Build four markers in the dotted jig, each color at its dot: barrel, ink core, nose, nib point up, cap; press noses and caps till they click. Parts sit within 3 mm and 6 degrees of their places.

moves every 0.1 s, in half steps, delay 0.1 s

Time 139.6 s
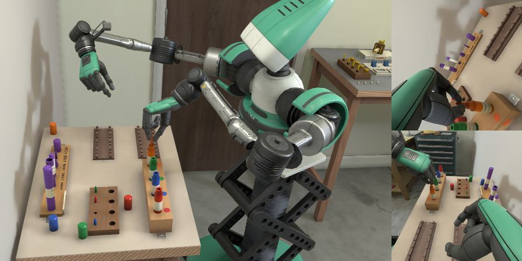C530 R438661581557582497495500400021t515522624i515572626m507543574r490540566l478539560e478649646 L479671529488593466599511495000t515463624i516445625m507456566r490459559l479459553e556644474

Lt501496499i501504499m500500501l500500501
Lt501495498i501506498m500499500
L500500498502500500500t501493498i501507498m500499499r500499499l500500499
L500500496514500496500t501492497i501508497m500499498r500499498
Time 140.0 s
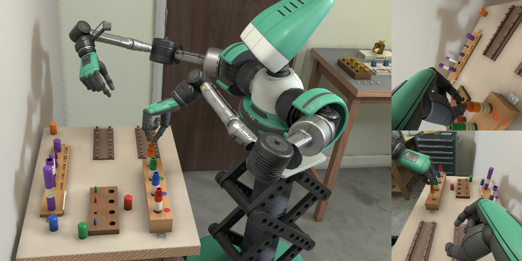C530 R438661581557582497495500400021t515522624i515572626m507543574r490540566l478539560e478649646 L479672529488593466599511495000t515462624i516445625m507456567r490459559l478459554e556645474

L499498492529500491500t501495499i500505499m500500498
L499498488537500488500t501497499i500503499m500501500
L497498488535500488500t501496499i500504498r500500501l501500501
L497500490523500493500i501504498
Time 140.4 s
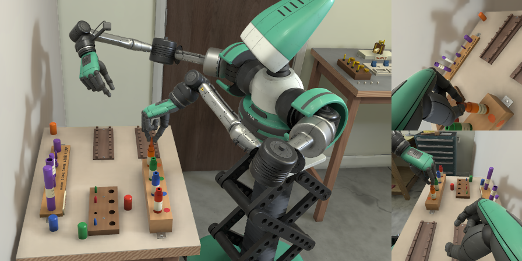C530 R438661581557582497495500400021t515522624i515572626m507543574r490540566l478539560e478649646 L479672528492598481600507497000t515462624i516445625m507455565r490458558l478459552e559648472

Lt501495498i501505498
Lt501496499i500503499m500500501
hold
hold
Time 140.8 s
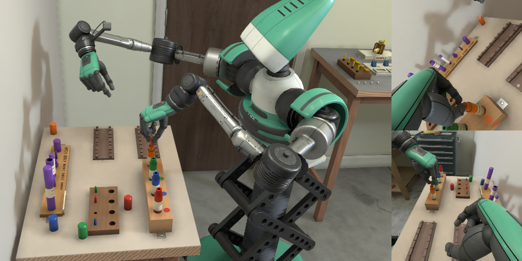C530 R438661581557582497495500400021t515522624i515572626m507543574r490540566l478539560e478649646 L479672527495600492600505497000t515462623i516445625m507456566r490458559l479459553e561650470

L502510500502500504500
L504518498507500505500
L504524498i501505499
L502524500t501495499
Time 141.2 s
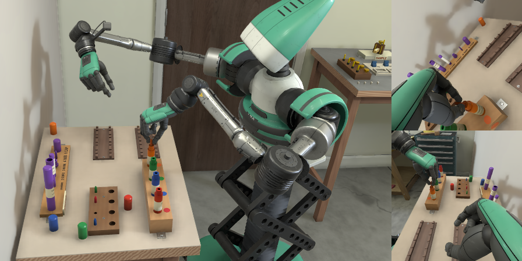C530 R438661581557582497495500400021t515522624i515572626m507543574r490540566l478539560e478649646 L479673527493600493600507497000t515462624i516445625m507456566r490458559l479459553e562651469

Lt501494499i501507498m500500499r500500499l500500499
L500512500t501493498i501508497m500499498r500500498
Lt501493498i501509497l500499498
Lt502492497i502510496m500499498r499499498
